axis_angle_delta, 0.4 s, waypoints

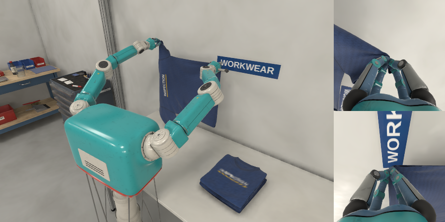R 789 -194 624, 100 2 -3, -4 72 -70, 0, tips 0 -3 122, 8 0 128, 0 11 126, -6 0 127. L 791 297 736, 100 -4 1, 4 94 34, 0, tips 0 2 123, 8 0 125, 0 -10 126, -7 0 126. Base. Camera -490 -671 1014, 71 51 -48, 56 -83 -4

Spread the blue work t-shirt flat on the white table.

right position: 0.0 0.0 0.0; rotation: 0.85 0.53 -0.03 0.4; thumb: 0.0 2.2 -1.7; index: -4.3 0.0 -3.5; middle: 0.0 -3.9 -3.4; ring: 3.9 0.0 -3.3
left position: -0.2 -0.1 0.0; rotation: -0.36 0.74 -0.57 0.3; thumb: 0.0 -2.3 -1.8; index: -3.6 0.0 -3.1; middle: 0.0 4.0 -3.4; ring: 3.9 0.0 -3.4
